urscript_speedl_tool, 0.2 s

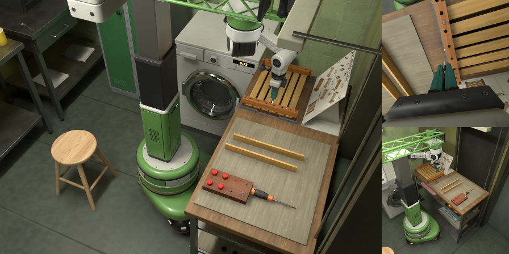R 416 1298 1420, 0 100 0, 46 0 89, 7. Base. Camera 2311, -1 73 68, 100 1 0

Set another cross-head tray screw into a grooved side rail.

speedl(in_tool([0.078, 0.268, -0.006, 0.00, 0.00, -0.94]), a=5)
rq_move(255)
set_base([0.000, 0.000, 0.00])
